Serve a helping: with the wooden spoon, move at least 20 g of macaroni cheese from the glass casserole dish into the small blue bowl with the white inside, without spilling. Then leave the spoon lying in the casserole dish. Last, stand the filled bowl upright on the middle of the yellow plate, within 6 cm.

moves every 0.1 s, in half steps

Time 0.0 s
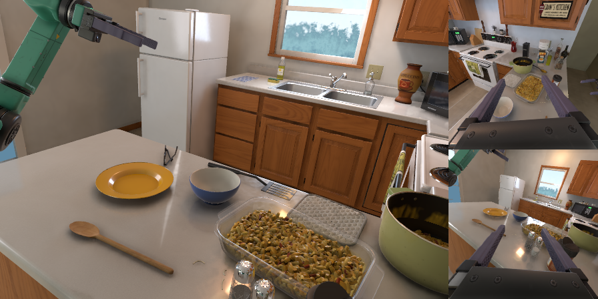C523 R498574310504507600599487497080e442591206 L462517420595529485489487401080e382561401

R498498498 L498498496
L502504496500496500500
L506514498498492500496
L514530497494484502500
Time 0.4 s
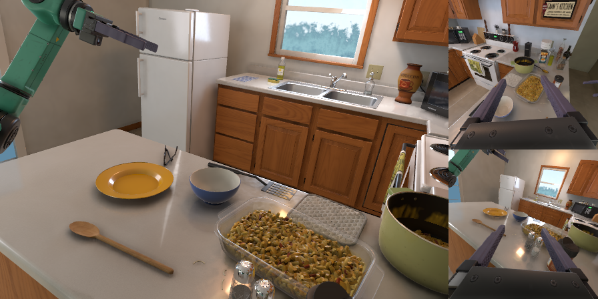C523 R498574310504507600599488497080e443591206 L462518420595529488491487401076e381563401

L524544496490476505496
L532558496488470507500
L534564496486466507497
L532566496486466505500
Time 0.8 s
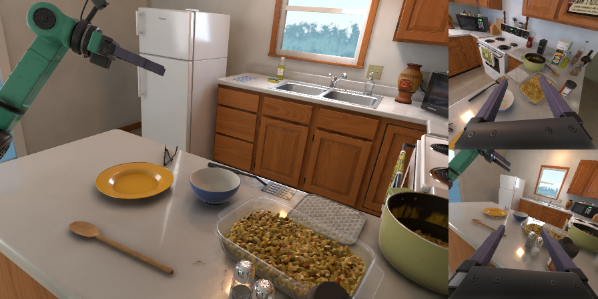C523 R498574310504507600599488497080e443591206 L470532420594534508517477404069e378570397

L532566496488466505497
L532566496488466507500
L530566496486466507500
L526566494486464507500
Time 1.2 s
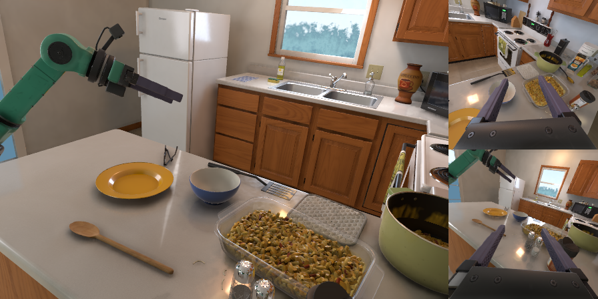C523 R498574310504507600599488497080e443591206 L477547419587539528541470414066e374573394

L520562493486464507496
L512558493486466507500e494482506
L505556492486466507500
L501556492486464507500
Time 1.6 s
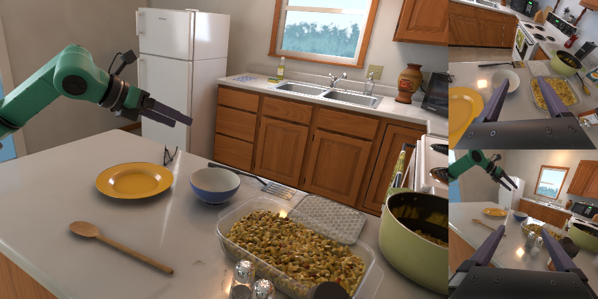C523 R498574310504507600599488497080e442590206 L480558418577546543561465429062e373570395

L497552490486464505496
L493550490486464505500
L489548489486464507500
L485548487486464507500
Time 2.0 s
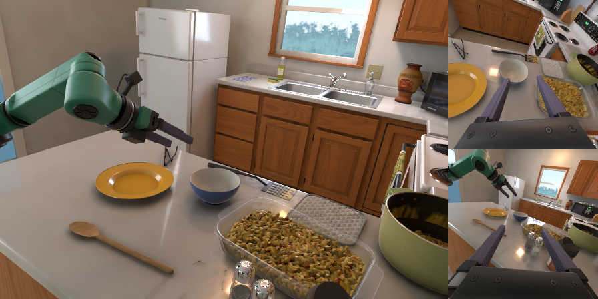C523 R498574310504507600599488497080e442590206 L479571416559555559580462454058e377565399

L483546487486464507496
L479544485486464507500
L475542486486466507500
L473542484486466507500
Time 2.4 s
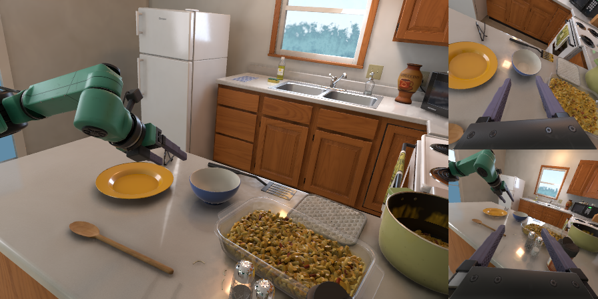C523 R498574310504507600599488497080e442590206 L475581413540563566591463480054e385556403

L471542482484464507497
L469540482484464507500
L467538482486464507500
L465538482486464507500
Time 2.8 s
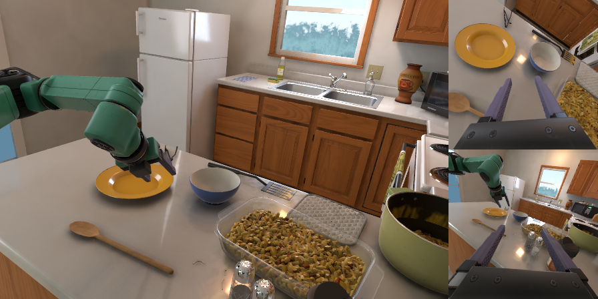C523 R498574310504507600599488497080e442590206 L468590410519572567594467508051e393546406

L465538480486466505500
L465538478486466505500
L465536478484464507497
L465536480484464507500
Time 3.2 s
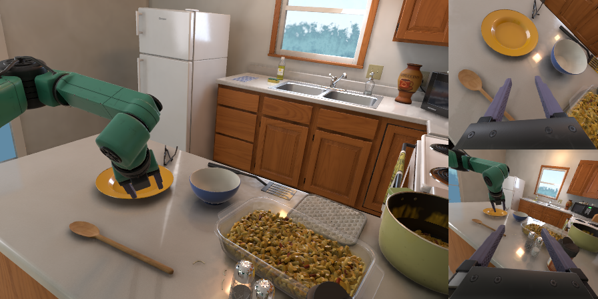C523 R498574310504507600599488497080e442590206 L461598405498579562590474536051e401539406

L465536480486466507500
L465538478486466505500e522484497
L464536476486464505500e520482497
L466534476486464507500
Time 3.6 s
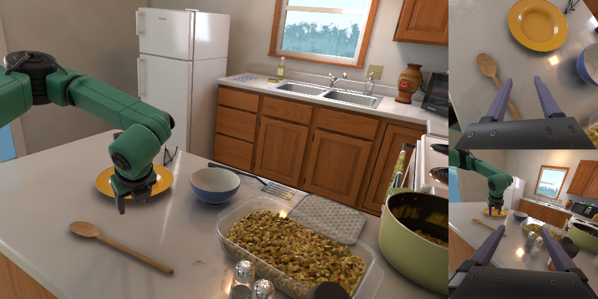C523 R498574310504507600599488497080e442590206 L454606401480584551578482560048e406536405

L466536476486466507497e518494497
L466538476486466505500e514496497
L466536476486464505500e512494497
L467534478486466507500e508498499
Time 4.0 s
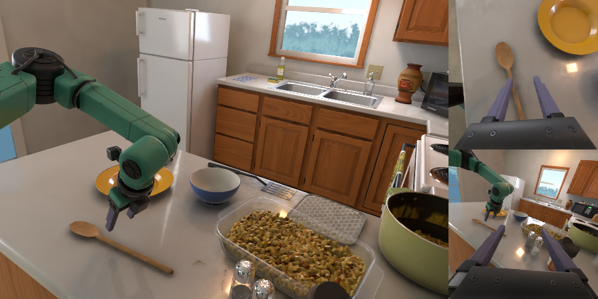C523 R498574310504507600599488497080e442590206 L447615396464587535560492580045e409534405

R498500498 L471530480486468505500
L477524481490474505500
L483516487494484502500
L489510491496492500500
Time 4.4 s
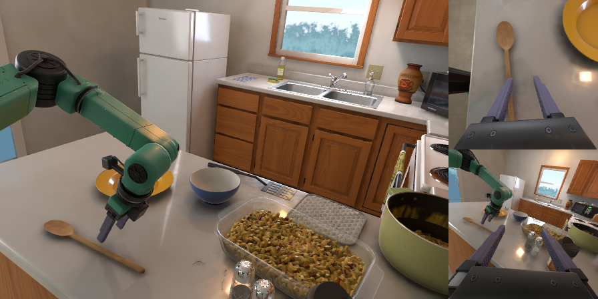C523 R498575310504507600599488497080e442590206 L443620393457587523546499589045e409536405

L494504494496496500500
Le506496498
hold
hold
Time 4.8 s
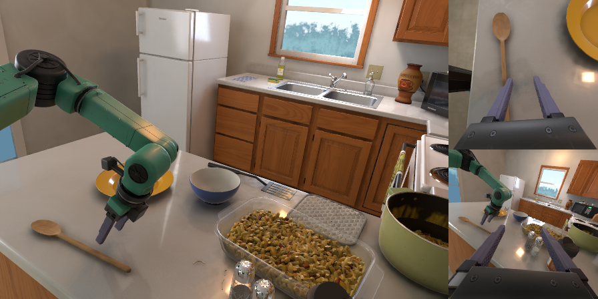C523 R498575310504507600599488497080e442591206 L442620393457587522545500589045e409536405

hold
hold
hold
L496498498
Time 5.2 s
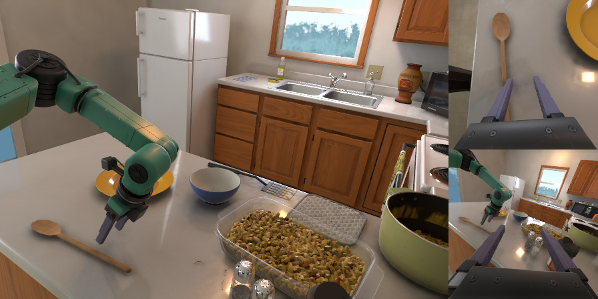C523 R498575310504507600599488497080e442591206 L442620393457587522545500589045e409536405

hold
hold
L496498498
L484498497
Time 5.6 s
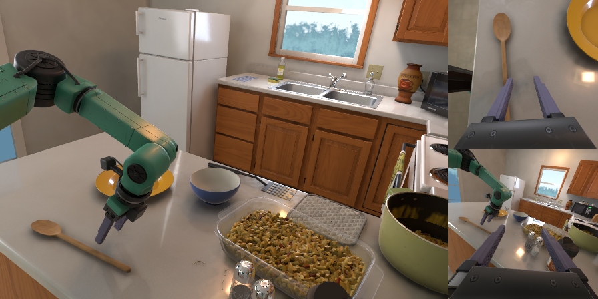C523 R498575310504507600599488497080e442591206 L442620392457587522545500589045e408536405

L468498496502498500500
L448496497
L432498494500500500497
L423500489498500500497e387626481
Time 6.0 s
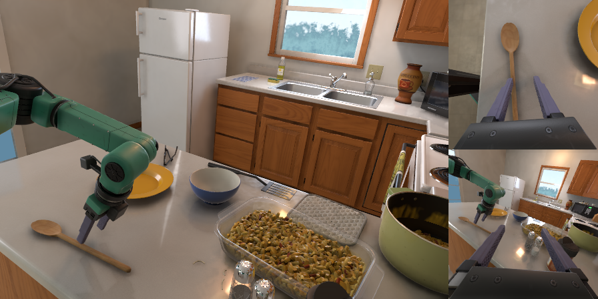C523 R498575310504507600599488497080e442591206 L432620392457588522545500589045e394548406

L417502489500498500500e398592464
L428508499e422534469
L452518501502498504494e457510481
L476524504
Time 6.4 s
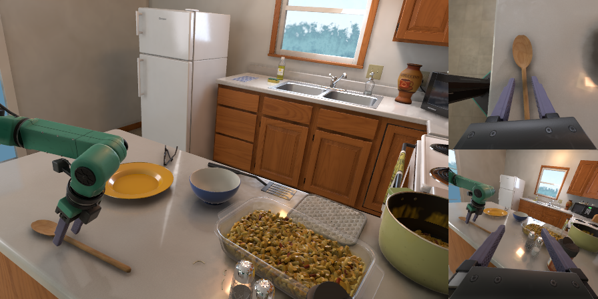C523 R497574310504507600599487497080e443591206 L419622391457588521543500590036e377561400

L488524505
L492516502
hold
L494508500500500500464
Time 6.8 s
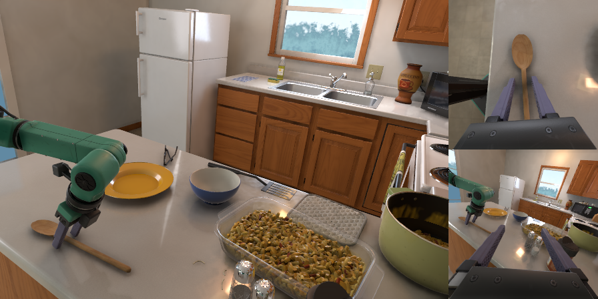C523 R498575310504507600599488497080e443591206 L418625391456587521543500590022e376561399

hold
hold
hold
L496502504
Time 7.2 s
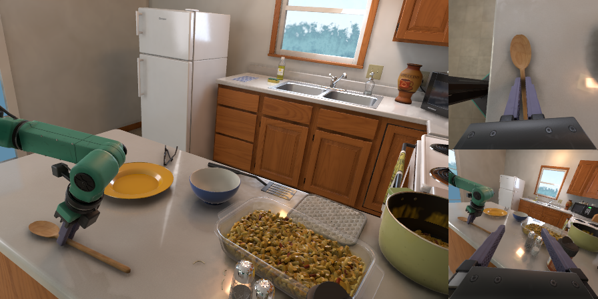C523 R498575310504507600599488497080e443591206 L417625391456587521543500590010e376561399

L498490504
L504474504500506500500
L518460503500518500500e515486511
L532454502500530500500e531470520
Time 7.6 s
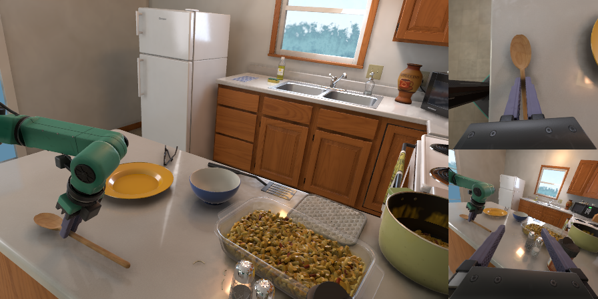C523 R498574311504507600599488497080e443591206 L420619392458587525551500586010e377560400

L540458505502534500500e537468522
L545464507500536500500e539474518
L545464507500538500500e535474516
L543466507500538498500
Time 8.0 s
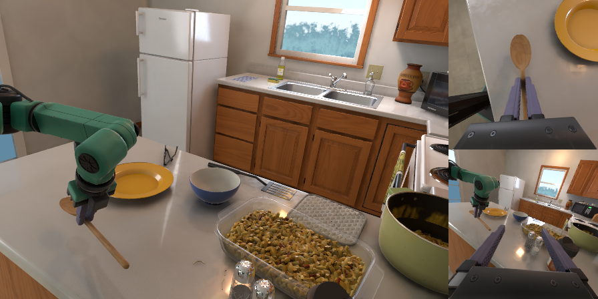C523 R498575310504507600599488497080e442591206 L430611394466587536573500569010e385554404

L540468505500534498500
L534472504500528500500
L524480502500520500500
L514486501500514500500
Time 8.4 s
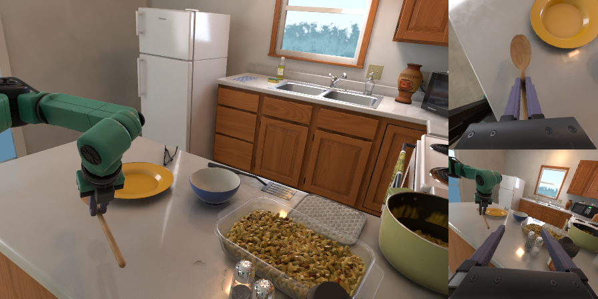C523 R498575310504507600599488497080e442591206 L437606395474587541584500554010e390550405

hold
L500498500
hold
hold
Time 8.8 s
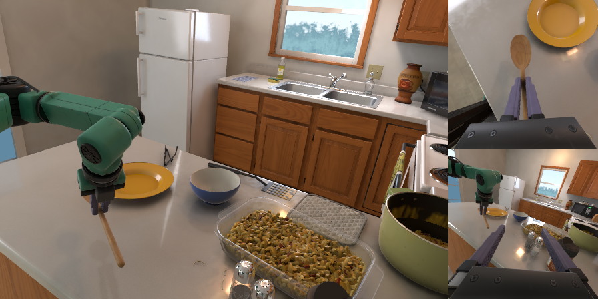C523 R498575310504507600599488497080e442591206 L437606395474587541585500552010e390550405

L504496500500506500500
L510494501500512500500
L520492503500522498500
L530490504498528498500
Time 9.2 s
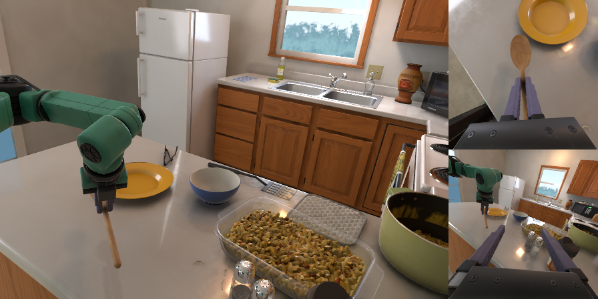C523 R498575310504507600599488497080e443591206 L441605395480588544591500542010e391549405

L534488504498534500500
L538488504498536500500
L538488504498538498500
L538486506498538498500
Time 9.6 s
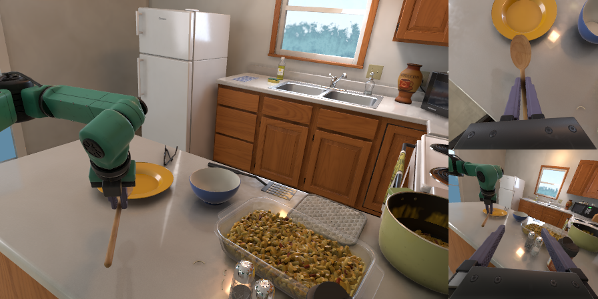C523 R498575310504507600599488497080e443591206 L449602396492588546599501516010e392548406

L536486506500538498500
L538488504500538500500
L538488502498538500500
L538488504498538500500
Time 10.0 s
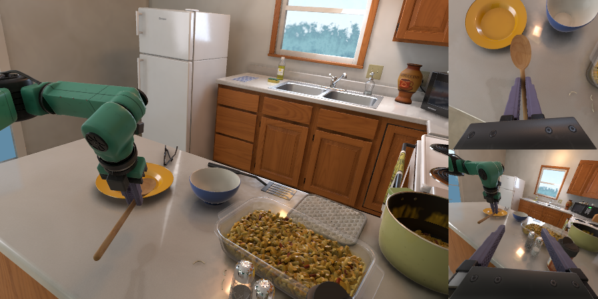C523 R498575310504507600599488497080e442591206 L458600398505589545599501487010e393547406

L538488504498536498500
L538488502498536498500
L536486502498536498500
L532488502498532500500
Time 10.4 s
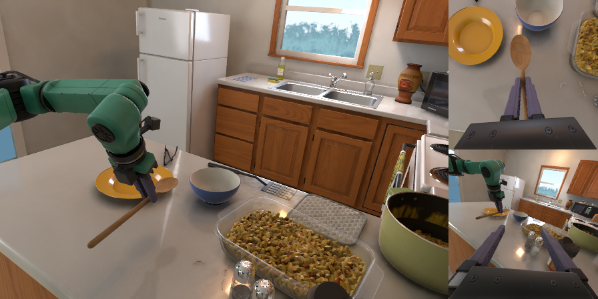C523 R498575310504507600599488497080e442591206 L466598398517590541592500461010e392548406

L522492501498524500500
L514494499500516498500
L506494500500508498500
hold
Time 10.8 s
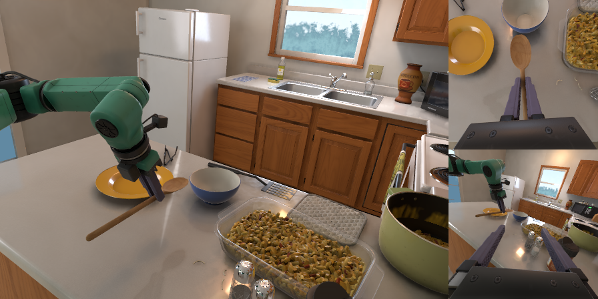C523 R498575310504507600599488497080e442591206 L469597399521590538588500452010e391548406

hold
hold
hold
L498498500500502500500
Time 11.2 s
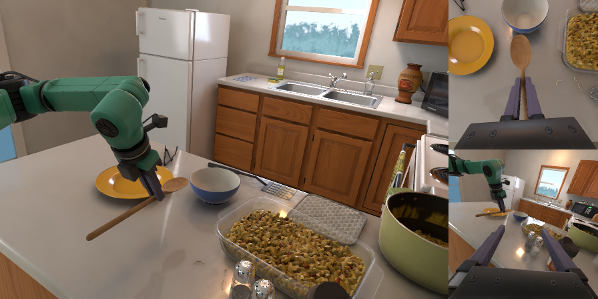C523 R498575310504507600599488497080e442591206 L469597399521590538588500452010e391548406

L498498504500504500500
L498496506498506502500
L497494510498508502500
Re500500500 L497494512498510502500e490522497
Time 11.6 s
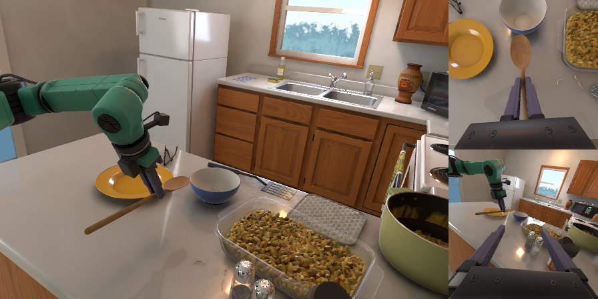C523 R498575310504507600599488497080e442591206 L469596401522591536585500448010e390550405

L499496512496512502500e488532497
L501494512496516502500e494536494
L501496512494520504500e494542494
L502494508494526504500e499546492
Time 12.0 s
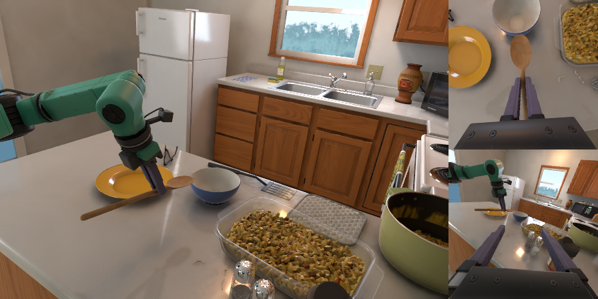C523 R498575310504507600599488497080e442591206 L470596403524593529577500437010e388558404

L506494506494534506500e511552489
L516494499493548508500e518534495
L529490488493564510500e521484509
L531486482495566510500e521458515
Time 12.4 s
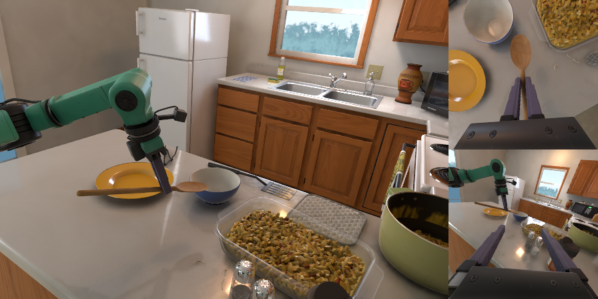C523 R498575310504507600599488497080e442591206 L475594403526596515547501412010e391562404

L527486482497554508500e525466510
L521486485496540504500e520474507
L515486487498530502500e518482505
L509488489498524502500e518494503
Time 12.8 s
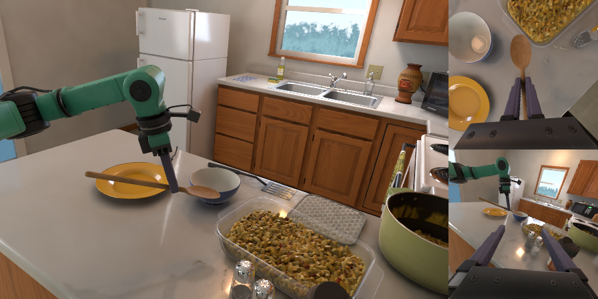C523 R498575310504507600599488497080e442591206 L479592400525597505520500402010e396556405

L509490489500524504500e526508500
L511488489500526504500e528508500
L513486489500526504500e530506500
L513486487500524504500e534510498
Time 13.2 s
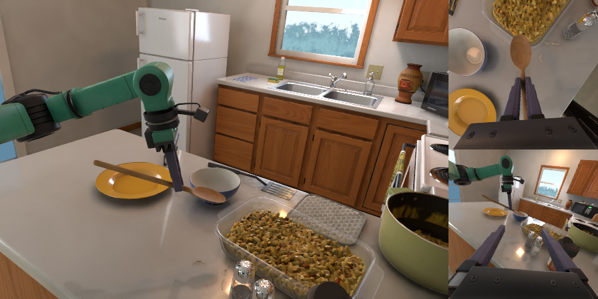C523 R498575310504507600599488497080e442591206 L482589398522598501502500400010e401557406

L511486487500524504500e530506498
L509486489500522502500e526500498
L507486492500520502500e522500499
L505488492500516502500e520498499
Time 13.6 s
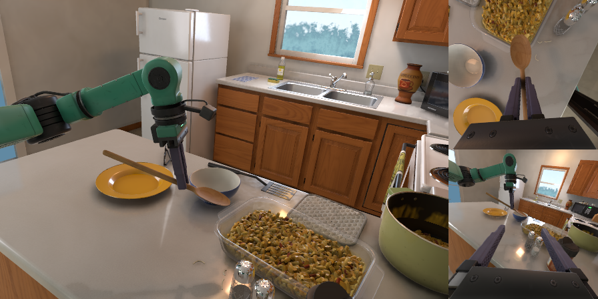C523 R498575310504507600599488497080e442591206 L484587396520598497486500401010e407558405

L504492494500510502500
L502494496500506500500
hold
hold
hold
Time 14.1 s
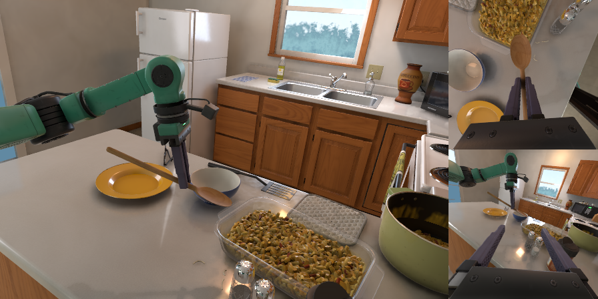C523 R498575310504507600599488497080e442591206 L485586395519598496482500402010e409558405

L508504496502500506500
L522514493503500512500e549512489
L541524485503498520500e577504481
L557532482506498526500e598496470
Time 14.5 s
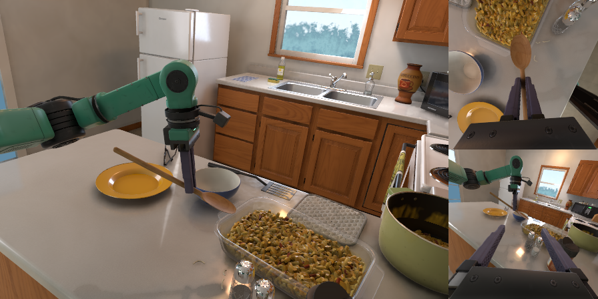C523 R498574310504507600599487497080e442590206 L490589394510599497482499402010e418559403

L567538478506498532500e612482457
L571542476506500534500e613468443
L565540480507500524500e598466440
L555538486507500514500e574478441
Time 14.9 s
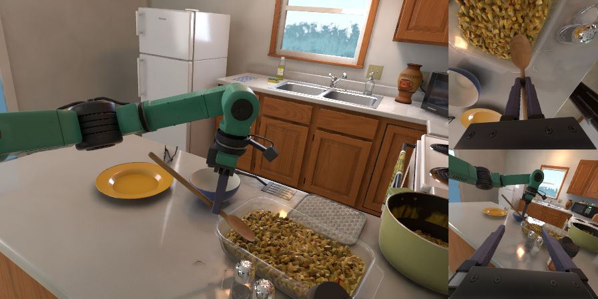C523 R498575310504507600599488497080e442591206 L505598390487599501483499401010e441554392

L542534491e547490455
L530530494502500498500
L524526496500500494500
L524526496500500494500
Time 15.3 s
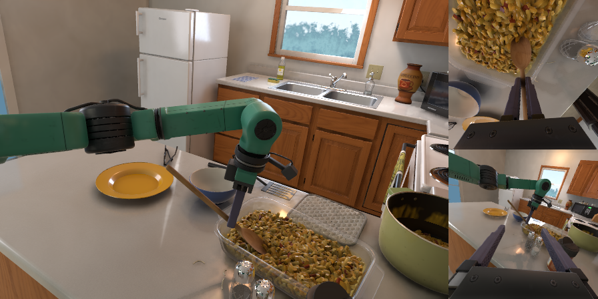C523 R498574310504507600599487497080e442590206 L512605388486599503483500401010e449553384

L526526494500498494500
L526526494500500494500
L526524494497500490500
L526522494497500486500
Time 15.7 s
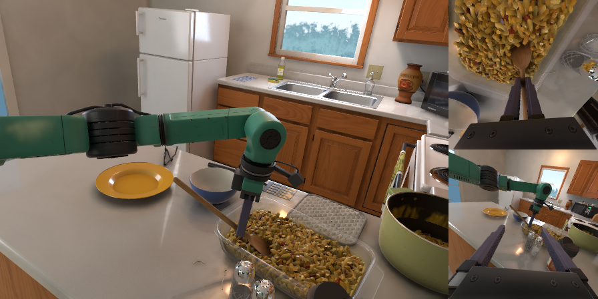C523 R498574310504507600599488497080e442590206 L518609388492600502483500401010e451554382

L526522494497500484500
L528520494497500482500
L530518494497500484500
L532514494497500484500
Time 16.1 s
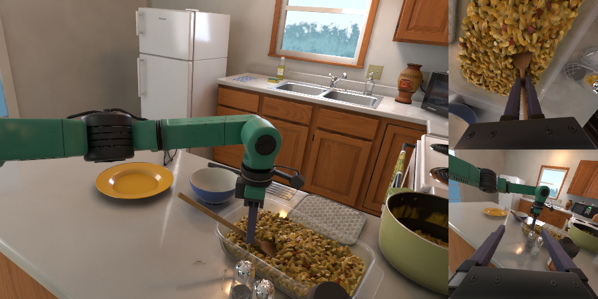C523 R498574310504507600599487497080e442590206 L524613387504600500483500401010e450556383

L530510494497500484500
L528504494497500482500
L520494495497500478500
L510484495496500474500
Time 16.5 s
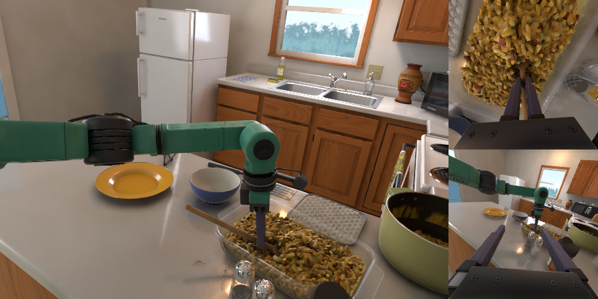C523 R498575310504507600599488497080e442590206 L530615386516599498483501401010e448559384

L502478498494500472500
L498474500494500472500
L494470500494500474500
L490466499494500474500
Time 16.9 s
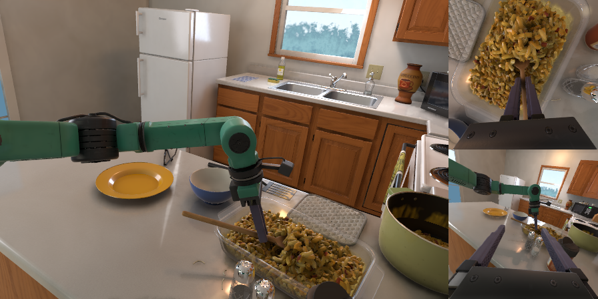C523 R498574310504507600599488497080e442590206 L530610386533594495484501401010e437562393

L490464499494500474500
L490466501496500476500
L492474501497502482500
L494482498497502486500
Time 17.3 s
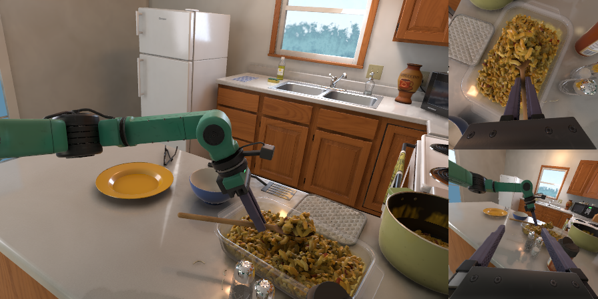C523 R498574310504507600599488497080e442590206 L528603386551586492483500401010e427562399

L496490498
hold
hold
hold
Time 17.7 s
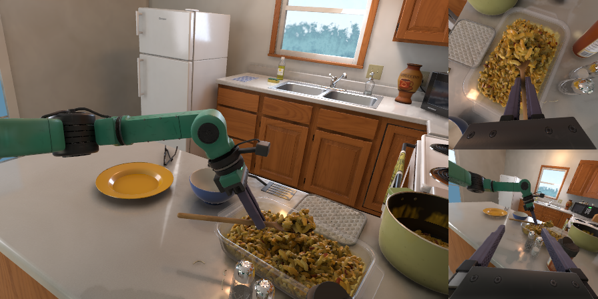C523 R498575310504507600599488497080e442590206 L528602386553584491483500401010e425562399

L498498498500500498500
hold
hold
L493496508500498500500
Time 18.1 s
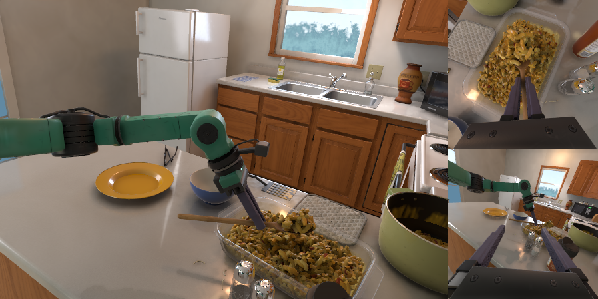C523 R498574310504507600599488497080e442590206 L528602386554584491483500401010e425563400

L485498519
L474498532
L465498544500498500500
L454498559
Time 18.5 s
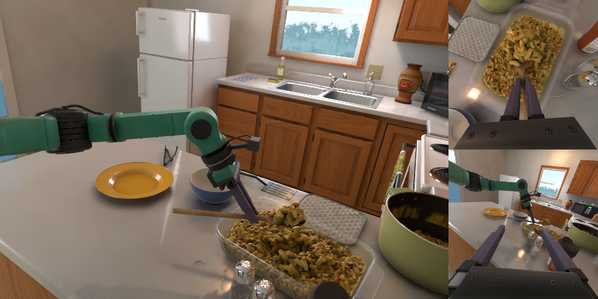C523 R498575310504507600599488497080e442590206 L524602392554584492485500401010e420562402

L446498570500498500500
L443498576500496500500
L443498578
L443498578500496502500
